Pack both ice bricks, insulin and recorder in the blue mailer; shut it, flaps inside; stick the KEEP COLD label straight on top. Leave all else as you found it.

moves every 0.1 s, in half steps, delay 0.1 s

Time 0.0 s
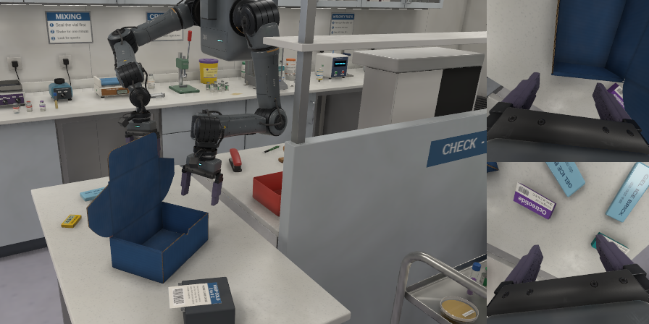C520 R415636630505599490406508533094e384544701 L471640559489599496411492544094e526597626

hold
R499498504498504501500 L502498516498504501500
R498496509496512501500 L504494538497508503500
R497496518496520499500 L506490565495512505500
R496494522494526500500 L508488583493516506500
R495492526490532501500 L505486594493520506500
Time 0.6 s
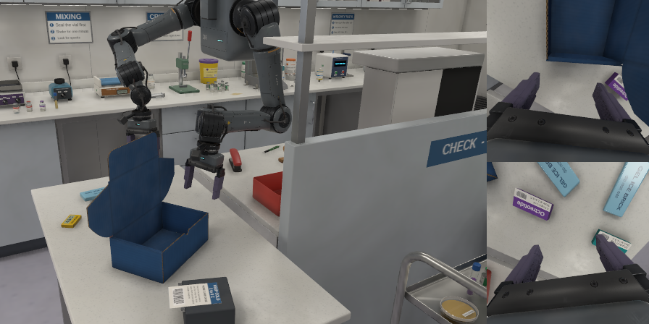C520 R414635632504599487409509541094e383545705 L472639566486599494413491549094e531596633

R495492528490534501500 L499486600493522506500
R493492527490534501500 L491488602491522507500
R493492527490534501500 L482488600492522508500
R493492529492534500500 L472488599492522508500
R493492527490534501500 L463490598492524508500
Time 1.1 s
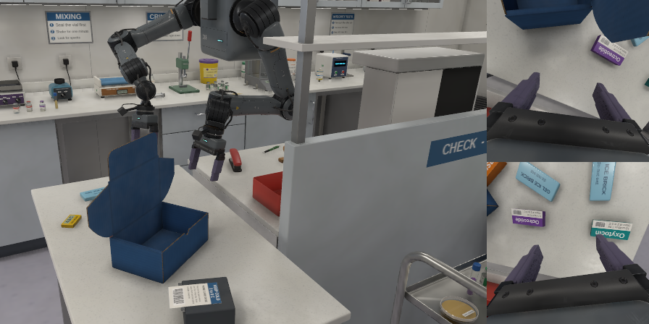C520 R413632641497597477429514569094e379548718 L470635597477597490427490568094e543589654

R495492526490532501500 L460490594492524508500e541480505
R493492529492532500500 L458490597492524508500e539492470
R494490522492530500500 L464492587491522507500e519496486
R494492522492528500500 L465492582493520506500e496486537
R495496520494522500500 L471494568495516505500e492480554
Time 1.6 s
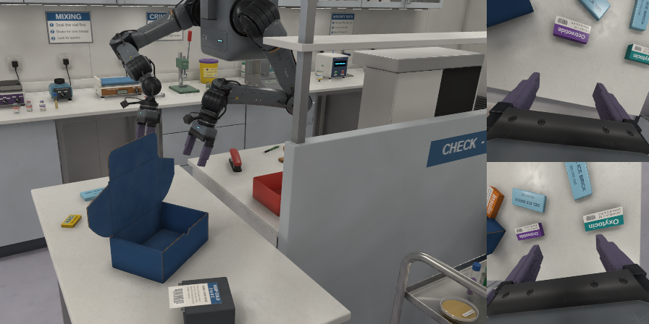C520 R411630648488595471453520586094e378550728 L459632622468594488445492583094e551584656

R497498513496514501500 L480494549497512505500
R497498505498508501500 L489496526497508503500
hold
hold
hold
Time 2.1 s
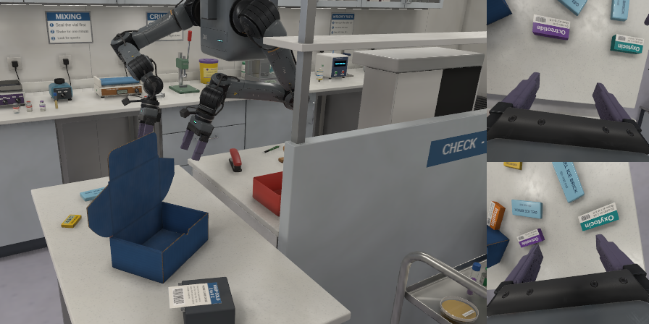C520 R410629650485594470462523589094e378550732 L455632632465593488452493587094e551581664

hold
hold
R500494500 L500494500e498496501
R502480499e500478500 L500480500e498482501
R500464500e500464500 L498464501e498466501
R499456498e500458500 L498456501e496458501
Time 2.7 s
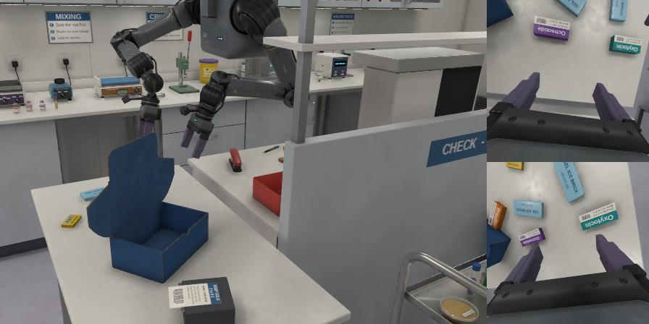C520 R410626650485594469461523589094e378548732 L455628632465593488452493587094e550579664

R500460500e500458500 L500460500e500458500
R500468500e500464500 L500468500e503464497
R500484500e501482502 L502484499e503480497
hold
hold
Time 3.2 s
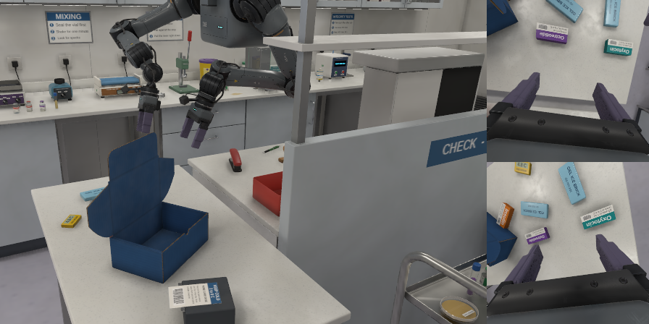C520 R410618650485594470461523589094e378539732 L455620632465593488452493587094e551570664

hold
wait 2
B500500503
B500499508
B501498515
B501497522
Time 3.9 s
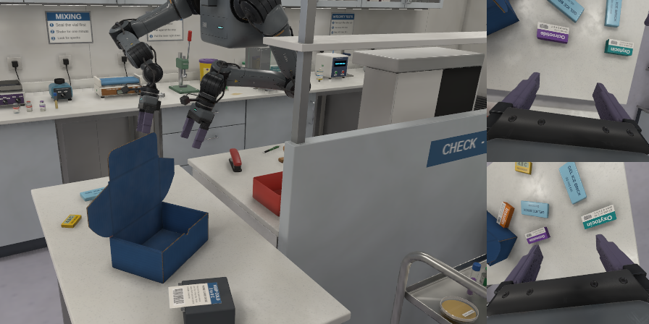C520 R411618649486594469460523589094e378539731 L456620631465593487451493587094e551570665

B501496528
B501495535
B502494541
B502493547
B502492552
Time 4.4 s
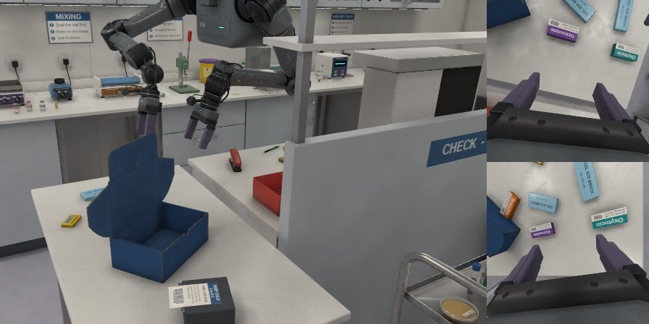C520 R414618642489594468450523584094e372539719 L461620629466593483441493580094e551570674

B502492557
B503491562
B503490566
B503490570
B503490574
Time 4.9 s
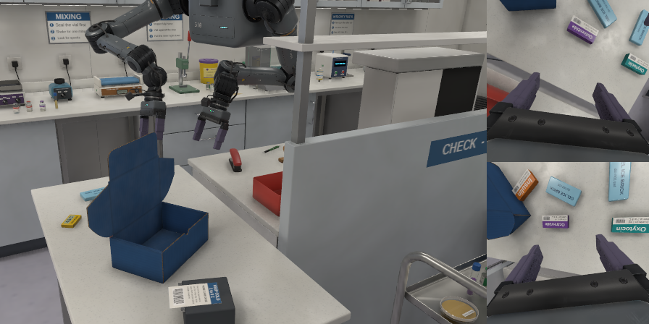C520 R423618628497594466432523570094e364539694 L472620627471593476424493565094e550570691

B504489576
B504489579
B504489580
B503489581
B503488582
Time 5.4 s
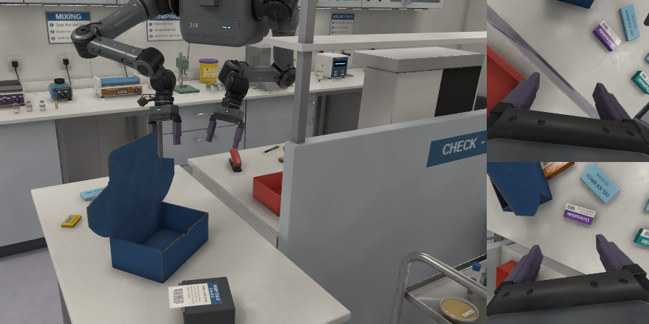C520 R439618614507594467415523547094e364539659 L486620627479593469408493540094e541570712

B504488583
B504488582
B504489581
B504489579
B503489577
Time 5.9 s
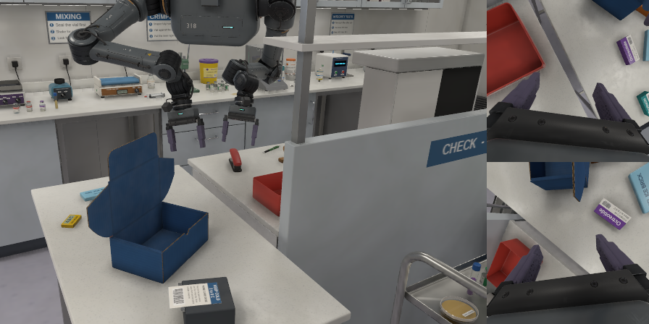C520 R460618605517594471404523518094e374539624 L500620633490593464401493509094e526570730

B503489574
B503490571
B503491567
B503491563
B503492558
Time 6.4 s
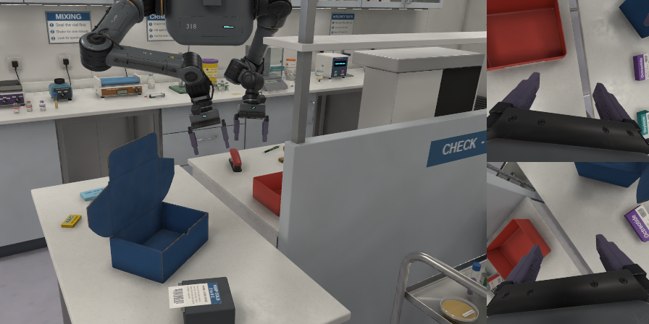C520 R478618603524594476403523493094e392539598 L510620640500593462402493483094e509570742

B502492554
B502493548
B502494542
B502495536
B501496530
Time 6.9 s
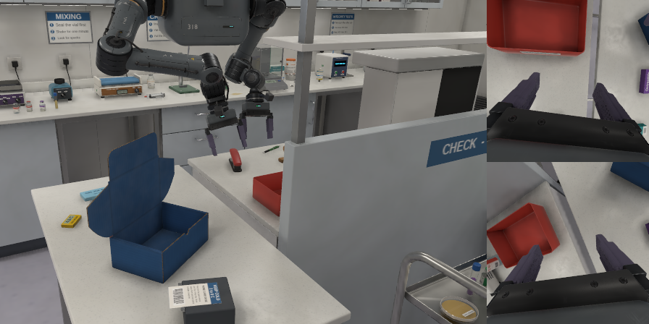C520 R494618605529594482407523471094e409539582 L517620648508593463408493461094e495570747

B500497524
B500497517
B501498510
hold
hold
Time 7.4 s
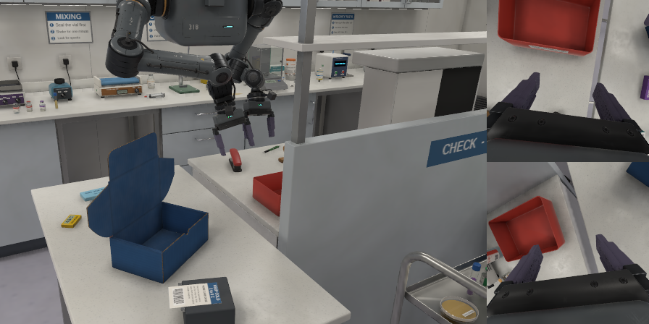C520 R499618607530594484410523463094e417539577 L519620652511593464412493454094e489570748

hold
hold
hold
E498500
E484500
E459500
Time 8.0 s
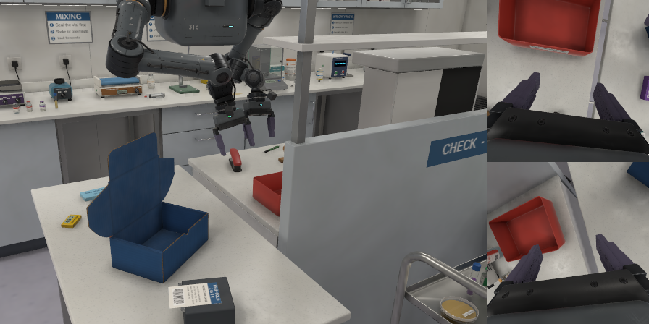C520 R499618607530594484410523463094e417539577 L519620652511593464412493454094e489570748

E427500
E397500
E372500
E355500
E348500
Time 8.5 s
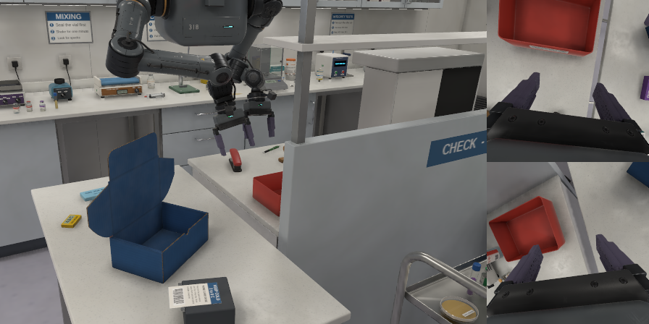C520 R499618607530594484410523463094e417539577 L519620652511593464412493454094e489570748

E349500
E360500
E380500
E407500
E440500
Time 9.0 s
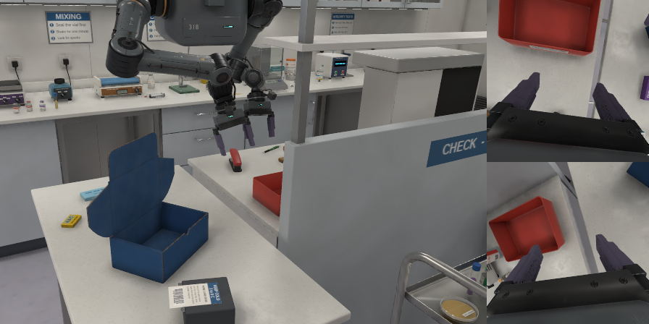C520 R499618607530594484410523463094e417539577 L519620652511593464412493454094e489570748

hold
hold
hold
hold
hold
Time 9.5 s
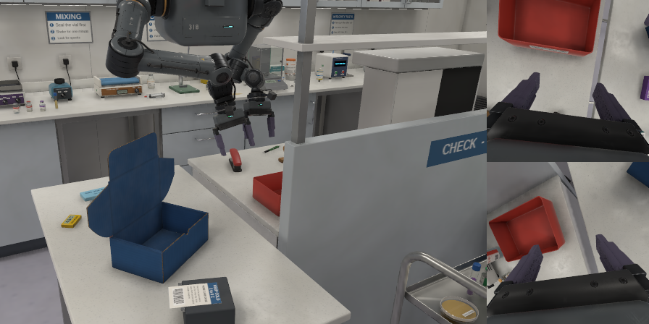C520 R499618607530594484410523463094e417539577 L519620652511593464412493454094e489570748

hold
R499502496
R493508477504506501500
R484516456508514503500
R473524435513520504500
R469528422517526506500
R463530412517528506500
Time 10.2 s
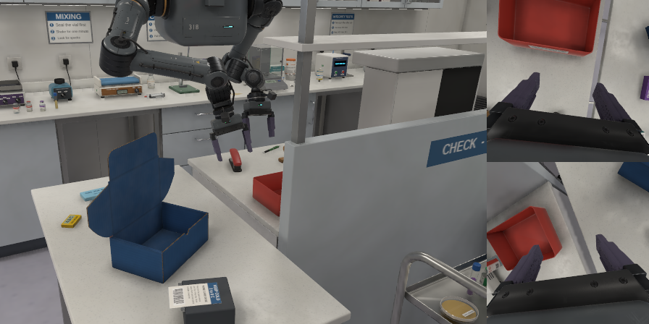C520 R496621598527596487406523474094e411538576 L519620652511593464412493454094e489570748

R463532410515530506460
R459532409513532508460
R461530409511532508460
R461530409509530509460
R459532409510530511460
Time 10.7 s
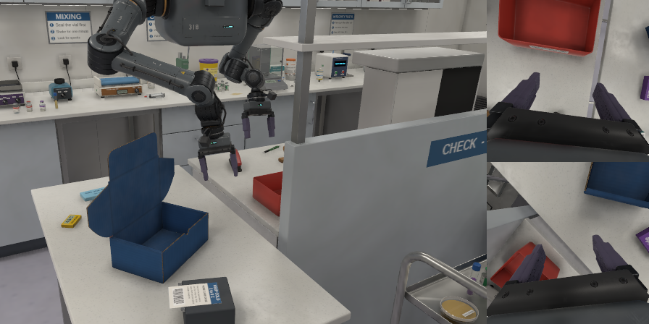C520 R486630573518598495402518505076e404537576 L519620652512593464412493454094e489570748

R461530409508530511500
R463526410506528513500
R464524416504524514500
R471522427504520512500
R478518445501516510500
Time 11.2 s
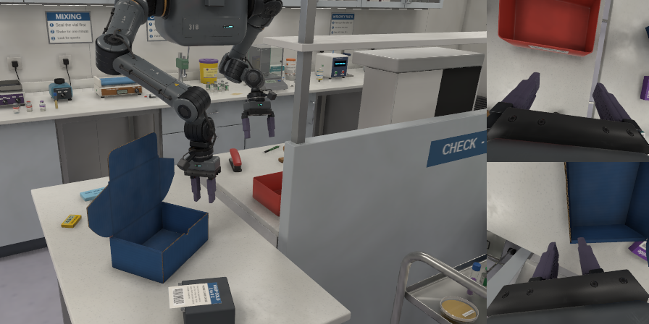C520 R475638548506600499406505532036e411537576 L519620652512593464412493454094e489570748

R486510460499510508500
R493504479501506504500
hold
hold
R498522498498500500500
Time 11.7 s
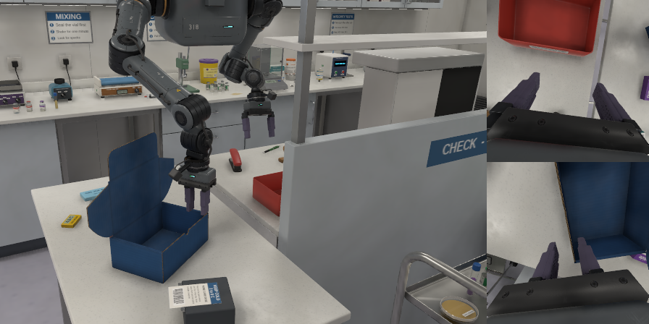C520 R472641539500600501409500541036e419537576 L519620652512593464412493454094e489570748

R497544496498498500500
R498552500
R500550500
R500544500
R500534500
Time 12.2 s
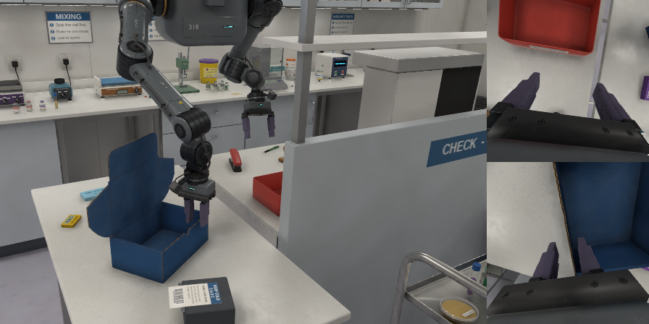C520 R471651538500600500408500540036e424542579 L519620652512593464412493454094e489570748

R500518500
hold
hold
R500500498500500500464
hold
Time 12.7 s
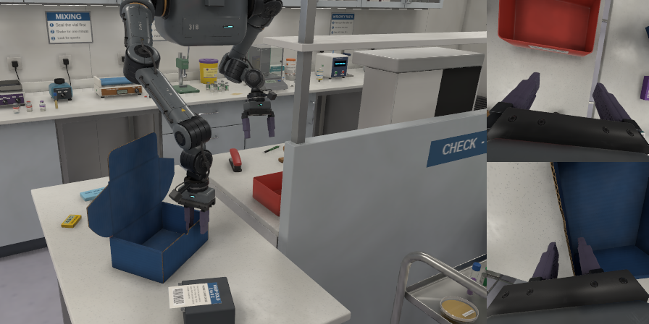C520 R471656538500600500408500540036e428544581 L519620652511593464412493454094e489570748

hold
hold
hold
hold
hold
